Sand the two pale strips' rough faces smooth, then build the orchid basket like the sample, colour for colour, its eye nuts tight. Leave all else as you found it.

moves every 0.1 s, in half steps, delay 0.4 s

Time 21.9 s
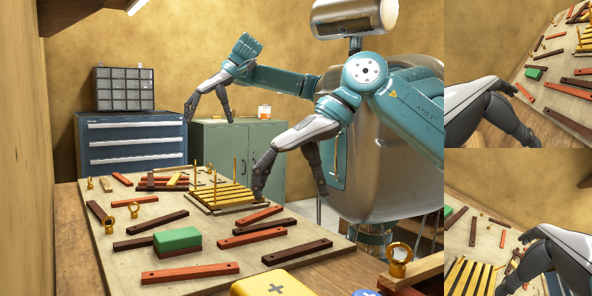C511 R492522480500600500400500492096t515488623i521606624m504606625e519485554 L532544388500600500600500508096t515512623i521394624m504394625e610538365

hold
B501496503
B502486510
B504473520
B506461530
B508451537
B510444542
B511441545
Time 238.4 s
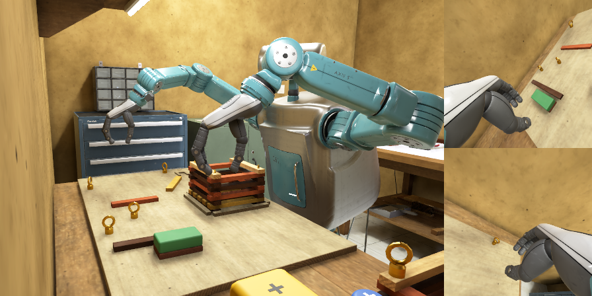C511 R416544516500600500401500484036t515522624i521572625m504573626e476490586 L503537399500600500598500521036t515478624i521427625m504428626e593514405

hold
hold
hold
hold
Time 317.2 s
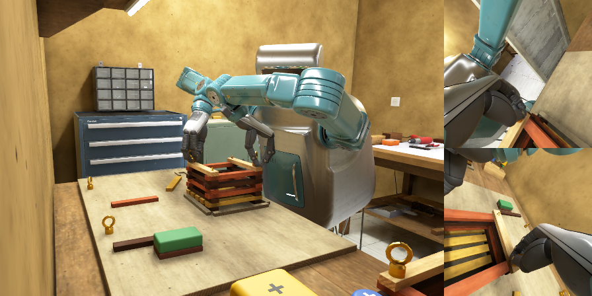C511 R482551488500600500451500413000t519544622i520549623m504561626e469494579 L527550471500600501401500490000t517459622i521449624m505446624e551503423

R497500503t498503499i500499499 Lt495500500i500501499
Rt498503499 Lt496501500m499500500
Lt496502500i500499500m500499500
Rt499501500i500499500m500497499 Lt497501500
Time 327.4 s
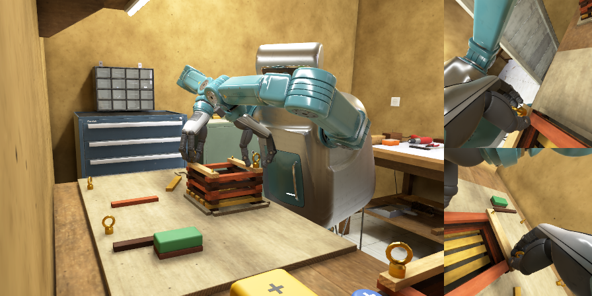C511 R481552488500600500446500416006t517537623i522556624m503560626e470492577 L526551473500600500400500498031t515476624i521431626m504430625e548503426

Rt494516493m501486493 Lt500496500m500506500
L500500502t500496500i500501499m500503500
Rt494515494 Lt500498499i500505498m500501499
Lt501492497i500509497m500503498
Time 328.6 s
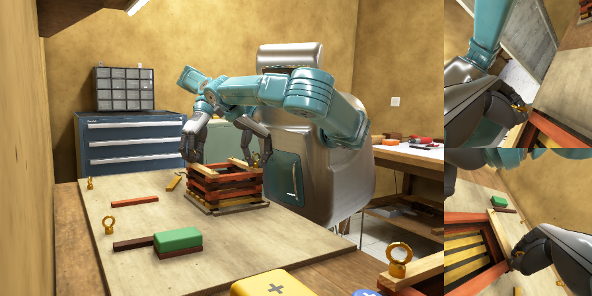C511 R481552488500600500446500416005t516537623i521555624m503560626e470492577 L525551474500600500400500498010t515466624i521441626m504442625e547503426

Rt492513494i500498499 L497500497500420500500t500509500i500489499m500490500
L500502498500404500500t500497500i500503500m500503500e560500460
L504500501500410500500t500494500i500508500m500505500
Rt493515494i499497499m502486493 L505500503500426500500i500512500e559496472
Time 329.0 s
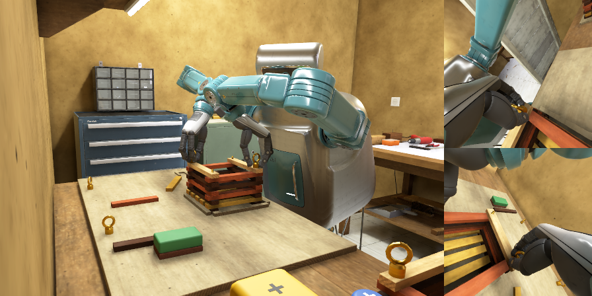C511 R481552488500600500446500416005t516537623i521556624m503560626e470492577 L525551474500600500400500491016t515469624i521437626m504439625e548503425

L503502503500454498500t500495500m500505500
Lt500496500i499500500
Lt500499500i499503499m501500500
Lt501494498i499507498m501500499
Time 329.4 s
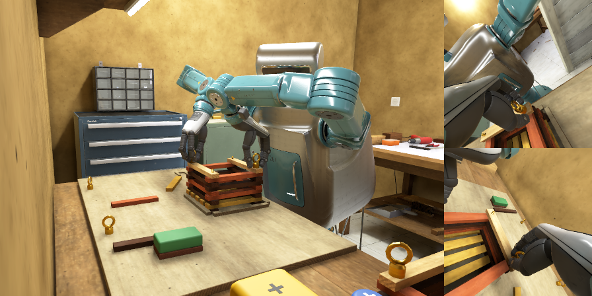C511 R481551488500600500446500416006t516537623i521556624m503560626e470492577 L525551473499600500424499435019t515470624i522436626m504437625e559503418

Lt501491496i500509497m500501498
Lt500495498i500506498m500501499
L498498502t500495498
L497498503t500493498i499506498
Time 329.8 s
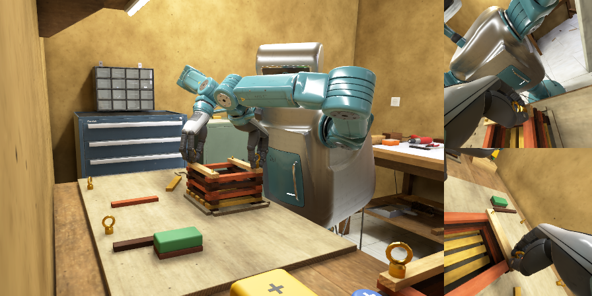C511 R481552488500600500446500416006t516537623i521556624m504560626e470492577 L526551474500600500439500420012t515467625i521440626m504441625e564503416

Lt501492498i499507498m500501500
Lt501490497i499508497
Lt501489497i499509497m500502500
Lt501488496i499510496m500502499
L498500502500506502500t501482494i499514495m500504498
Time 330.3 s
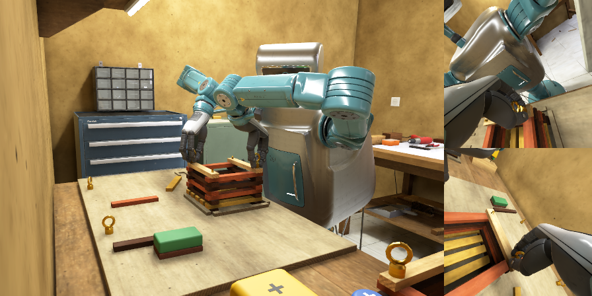C511 R481552488500600500445500416006t516537623i521556624m504560626e470492577 L526551474500600500439500421011t515466624i521441626m504441624e564503416

L498500502500520500500t502479492i499516494m500504498
L496500501500536500500t502478492i499517494m500505498
L496500501500550500500t501479492e460496522
L496500501500556502500t500481492
L496500501500558502500t499483493i498516494m501503499
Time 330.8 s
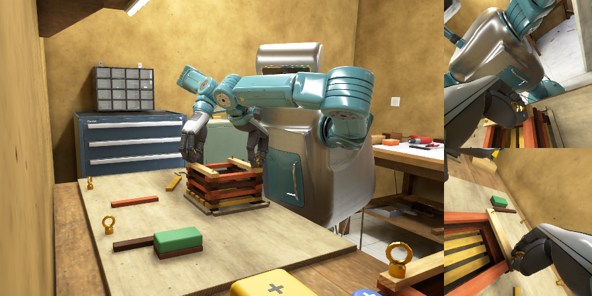C511 R481551488500600500445500416006t516537623i521555624m504560626e470492577 L526551474500600500436500423009t516465624i521441625m504442624e564503416

L498500500500558500500t497485494i498515494
L498500502498558500500t496486495i499515494m500502499e461496528
L498500500498554502500t495487495
L498500500500548502500
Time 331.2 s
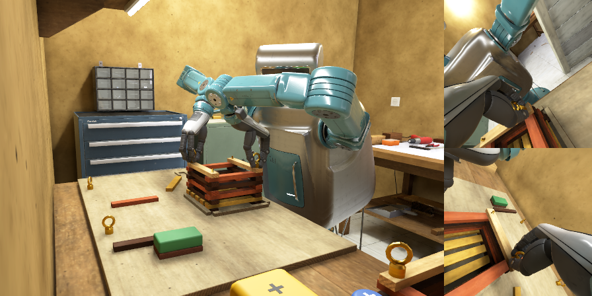C511 R481552488500600500445500416006t516537623i521555624m505560626e470493577 L525551474500600500414500450007t519464623i522440626m504443624e556503420

L498500500500536502500t493487496m500501500
Ri500498500 Lt492486495
Lt498484494m501503499
L499500496498504502500
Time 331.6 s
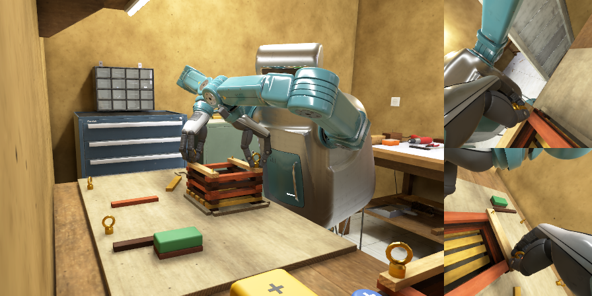C511 R481551488500600500445500416006t516537623i521556624m505560626e470493577 L525551474500600500401501486009t520464624i520438627m504443624e549503425

Rt493514494m500487493 Lt501485495i500517494m500502499
hold
Rt493513495i500499499m501486493 Lt500486495i500516495m500501499
Lt500493498i500508498
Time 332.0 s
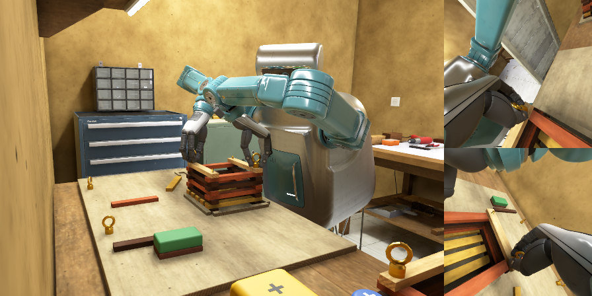C511 R481551488500600500446500416006t516537623i521556624m505560626e470493577 L525551474501600501400501497010t517465624i521437627m504444624e547504426

Lt500501500i499500500m500499500
Rt493514494m500487493 Li500499500
Lt500502500i500498500m500498501
Rt494516494m500486493 Lt500502500i500498500m500498500
Ri500498500 L498500500t500503500i500497500m500497500
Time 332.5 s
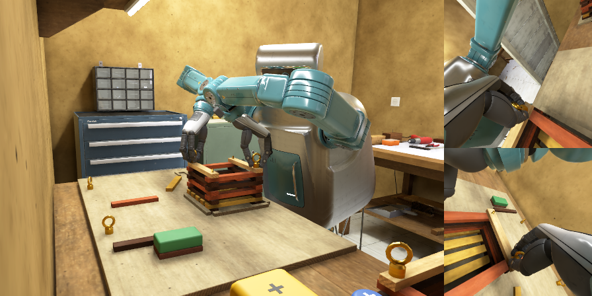C511 R481552488500600500446500416007t516536624i521556624m505560625e470493577 L525551474501600500400501498010t517465624i521437627m504444623e547504426

Lt499508500i500492499m500490500
Li501495498m501488500
Rt494515494i499499499m501487493 Lt499505500i501498499m500492501
Rt493513494i499500499m501488494 Lm500498501
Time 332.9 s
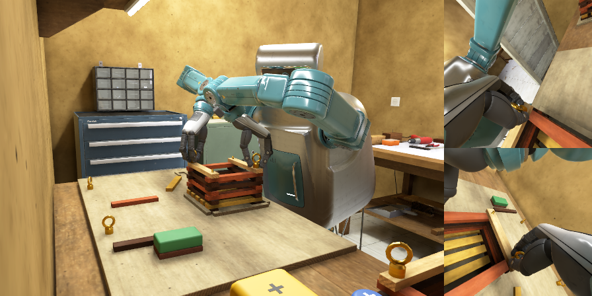C511 R481552488500600500446500416006t516536624i521556624m504560625e470493577 L525551474500600500400500498015t517468624i520435627m504441624e547504426

Rt493512495 Li500501500
Ri500499500m500487494
Rt494516494i500497499m500486493
Rt494517493i500496499
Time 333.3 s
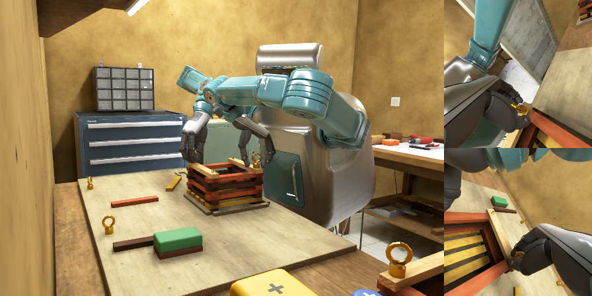C511 R481552488500600500446500416007t516537624i521556624m505560625e470493577 L525551474500600500400500499030t516475624i521430625m504430625e547504426

Ri500497499 Lt499501500i500499500m500499500
Rt494516494 L500500500t499502500m500498500
L502500498t500501500i500501500m500501500
L503500497t500494500i500507500m500507500
Rt494515494i500499500 Lt500489500i500512500m500512500
Lt500489500i500511500m500511500
Rt494513495m500487494 Lt500497500i500506500m500505500
Rt494512495i499499500m500488495 Lt500500501i500501499m500500499
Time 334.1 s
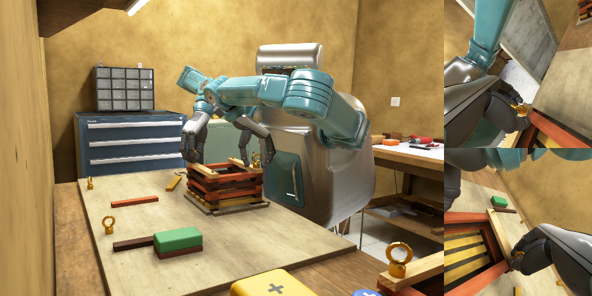C511 R481552488500600500446500416006t516537624i521556624m505560625e470493577 L525551473500600500400500499031t515476624i521431625m504431625e547504426

Rm500488494 Lt500496499i499505499m500502499
Rt494511496i500500499m501487494 Lt501491497i499508497m500504498
Rt494510496 Lt501494497i500505498m500502499
Rt495509496m501488494 L500498502t500503499i500496499m500495500
Rt497505498i500499500m500494497 L500496502t500511500i500487500m500489500
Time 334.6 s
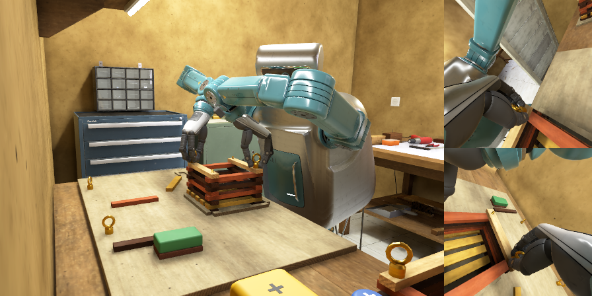C511 R481552488500600500446500416007t516537624i521556625m504561626e470493577 L525551473500600500400500499013t515468625i521440626m504440625e547504426

R497496503t500501500i500500501m499500500 L500494502t500509501i500489501m500492500e504490501
R497494503t500499500i500501501m500501500 L500478502t500505501i500495501e503482503
R497494503t499500500i499500500 L498456502t500506500i500495500m500494500e507478506
R498478502t499500500i499500500m500500499 L491446496500488500500t500505500i500495499m500494500e511474505
R500454502t499499499i499501499m500502499 L480452489500468500500i500496500
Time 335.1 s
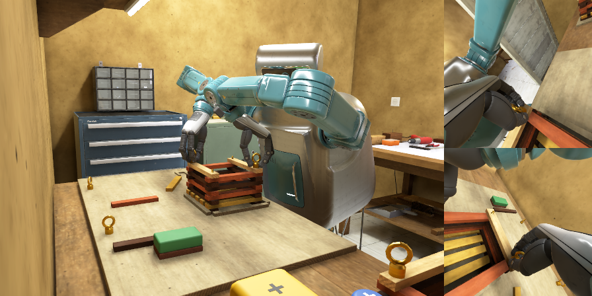C511 R481551488500600500446500416008t516536624i521557624m504561626e470493577 L525551473500600500400500499019t515470624i521437625m504436625e547504426

R478442505500502500500t500492500i500508500m500507500 L469466481500452500500i500498500
R444450510500506500500t500487500i500513500m500510500 L459484474500442500500
R408466517500510498500t500489501 L451494471500438500500e510504490
R385486522500512498500 L449498470500436500500e512498492
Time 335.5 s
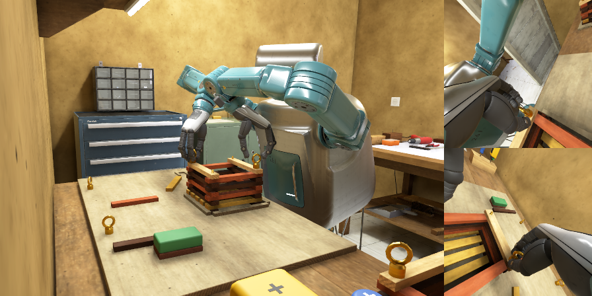C511 R481549488500600500445500416011t516535624i521559625m504562626e470492578 L524543473500600500400500496036t515479624i521428625m504428625e548499427

R374500523502512500500 L451498473500436502500e512498492
R370504525502512502500 L451498471500436502500e510504490
R370508525500512502500 L451500471500436500500e508504492
R372512525500514500500 L451502471500436500500e512500492
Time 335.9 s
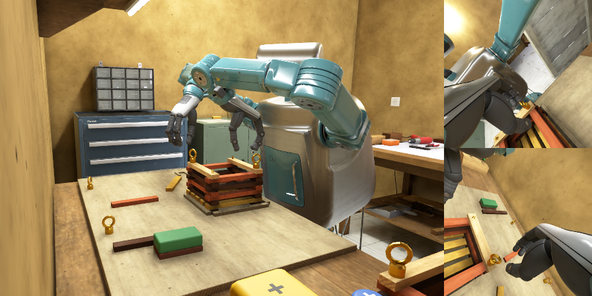C511 R470539490500600500442500418032t516524624i521570625m504571625e470491583 L516539468500600500410500457040t515480624i521426625m504426625e551499425

R372520525500514500500 L451502473500436502500
R374524523500514502500 L449502470500436502500
R376534522500514502500e490532471 L449502470500436500500e509516488
R381544521500512502500 L451502471500436500500e508524483
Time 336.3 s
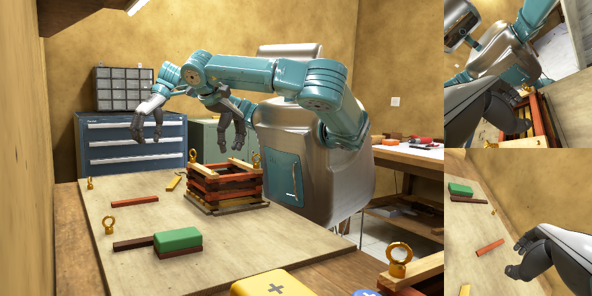C511 R443539495500600500435500424036t515522624i521572625m504572625e467497586 L506538462500600500440500420040t515480624i521426625m504426625e553499424

R394560518500512502500 L451502471500436502500e510520484
R411576513500512502500 L451504473500438502500e511510488
R439578509500510502500 L451502473500438502500e516498493
R469568503500508502500 L451504471500436500500e513492497
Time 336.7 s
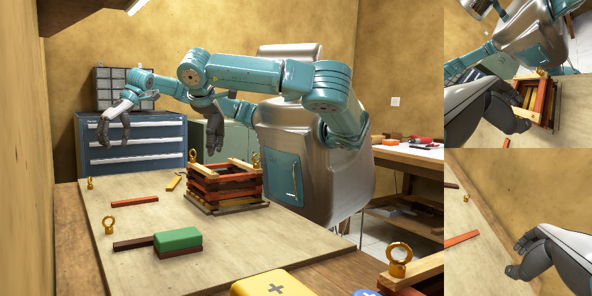C511 R416545500501600500428501431036t515522624i521572625m504572625e464504582 L495539456500600500483500401040t515480624i521426625m504426625e555501422

R490546500500506502500 L451504471500436500500e513490499
R498520498 L453506473500436502500e511490498
R500504498 L453508473500436502500e508486502
L451508471500436502500e503482507
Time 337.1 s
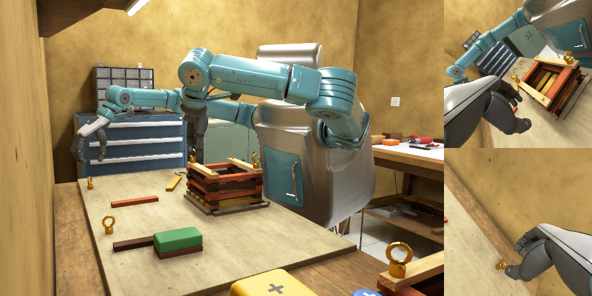C511 R397559504501600500422501437036t515522624i521572625m504572625e462514574 L484540450500600500529500404040t515480624i521426625m504426625e557503419

L451508471500436500500e497480512
L451510473500436500500e490478516
L451510473500436502500e489472522
L453512473500436502500e483468529
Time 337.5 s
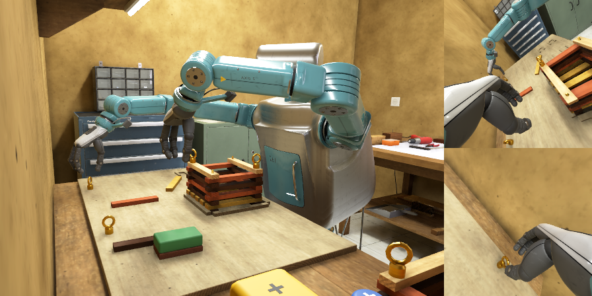C511 R395565504500600500421500439036t515522624i521572625m504572625e462517573 L474541444500600500570500428040t515480624i521426625m504426625e559501419

L453516473500436500500e471480530
L453516473500438500500e463496527
L445524470498452502500e452518524
L436534463498476502500
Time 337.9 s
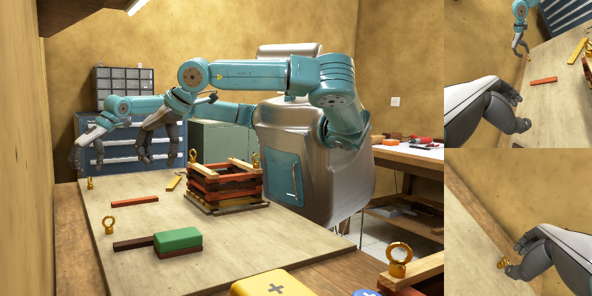C511 R395565504500600500421500439036t515522624i521572625m504572625e462517573 L464543438500600500595500468040t515480624i521426625m504426625e557496423

L431554462500492500500
L431570462
L449574470
L473568484
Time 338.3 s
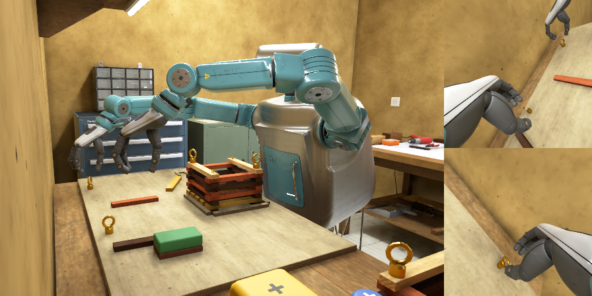C511 R395565504500600500421500439036t515522624i521572625m504572625e462517573 L453546431500600500599500510040t515480624i521426625m504426625e549495429

L489546494
L496520499
hold
hold
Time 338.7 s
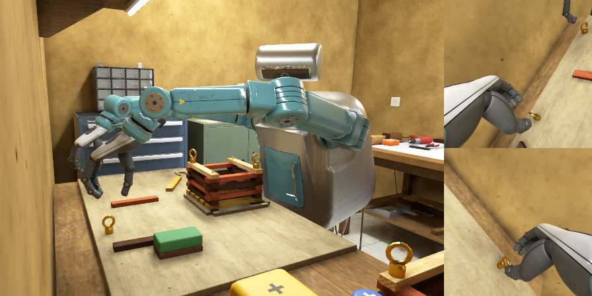C511 R395565504500600500421500439036t515522624i521572625m504572625e462517573 L440559424500600501599500514040t515480624i521426625m504426625e535510435

hold
hold
hold
L500500498
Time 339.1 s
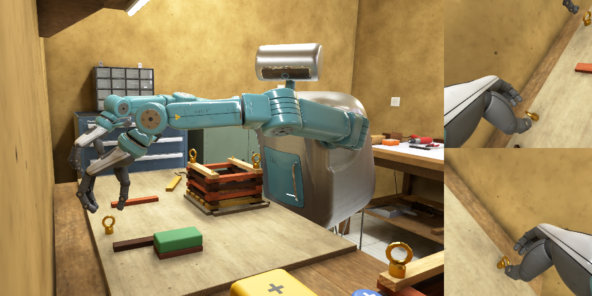C511 R395565504500600500421500439036t515522624i521572625m504572625e462517573 L438565423500600500599500513040t515480624i521426625m504426625e534514435

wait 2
R500502500
R500516500
R500532500
R500542500 L500500500
R500544500
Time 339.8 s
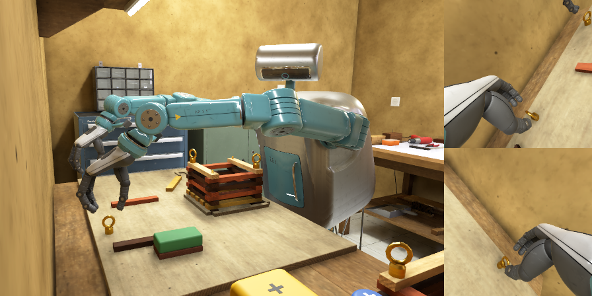C511 R395565504500600500421500439036t515522624i521572625m504572625e462517573 L438565423500600500599500513040t515480624i521426625m504426625e534514435

R502542500
R500536500t500504500i500498500m501497500
R500522500t500509500i500493500m501492500
R500508500t500513500i500489500m500488500
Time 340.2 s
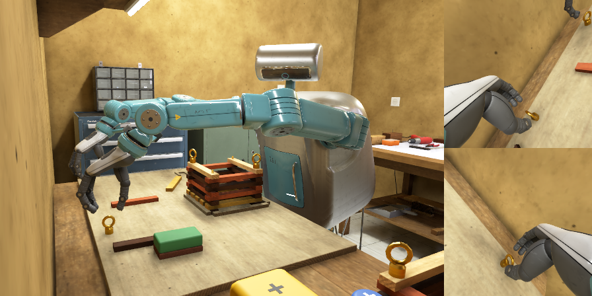C511 R395569504500600500421500439036t515522624i521572625m504572625e461520574 L438565423500600500599500513040t515480624i521426625m504426625e534514435

R500502500t500511500i500489500m500488500
R500504500t500504500i500496500m500495500
hold
Rt500506498i500497499m500500499
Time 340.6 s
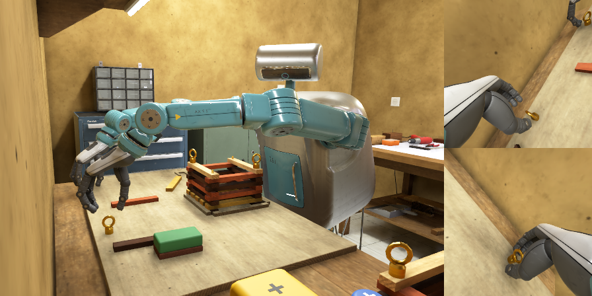C511 R395578504500600500421500439029t515525625i521570625m504569625e461524574 L438565423500600500599500513040t515480624i521426625m504426625e534514435

Rt501511496i500494498m500498498
Rt500507498i500496499m500498499
R500494500500498500500t501507497i500494498m500497499
R502472500500488500500
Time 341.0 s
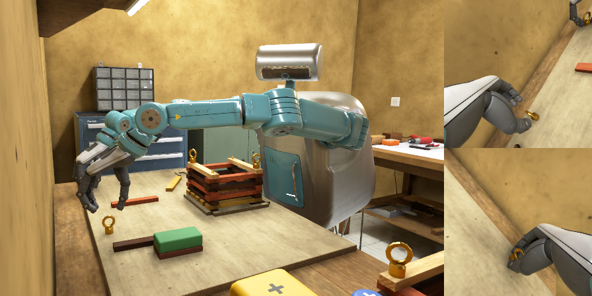C511 R395578504500600500421500439013t515533625i521562625m504560625e461524574 L438565423500600500599500513040t515480624i521426625m504426625e534514435

R504448501500476500500t501508498i499493498m500496499
R518430500500458500500m500497499
R533424499500442500500t501509498
R547428500500436500500t501510497e501476515
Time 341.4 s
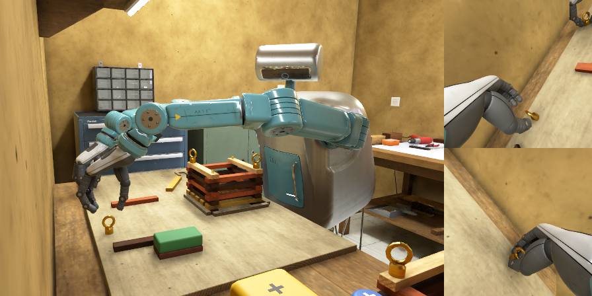C511 R395578503500600500421500439010t515536624i521561625m504560625e461524574 L438565423500600500599500513040t515480624i521426625m504426625e534514435

R559438501500434500500t501512496i500492497m500497499e500478516
R572448499500434500500e500484518
R578456501500434498500t501513496i500491497m501496499
R582464500502434498500
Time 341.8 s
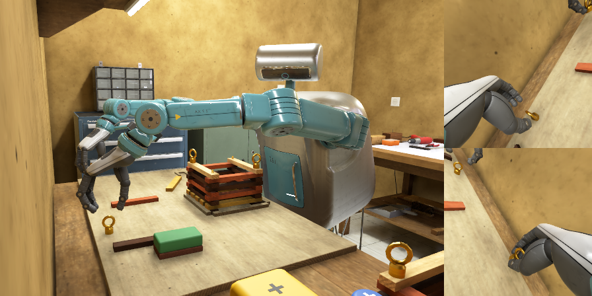C511 R399565503500600500442500419010t515535624i521561625m504559625e461521576 L438565423500600500599500513040t515480624i521426625m504426625e534514435

R584470500502434498500
R586476501500434498500
R588480501500434498500
R588482499500434498500e504494493
